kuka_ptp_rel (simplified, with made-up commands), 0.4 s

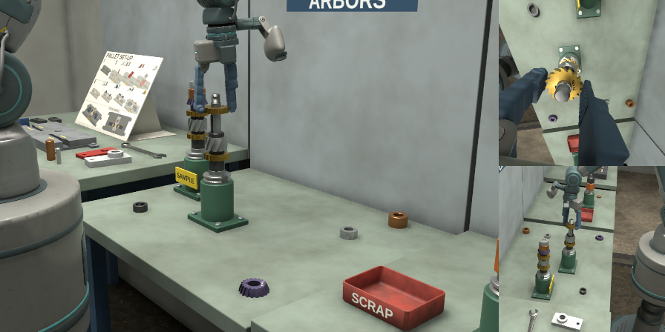R joints -16 21 108 -2 46 119, 536 135 269, 9 -1 -100, 98 -19 9, 56. Torso joints 193. Base. Camera -21 -1020 473, 45 85 -26, 88 -47 0

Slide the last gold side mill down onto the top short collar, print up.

PTP_REL {A1 -0.01, A2 1.29, A3 0.94, A4 -0.10, A5 -2.23, A6 0.15}
GRIP(46.3)
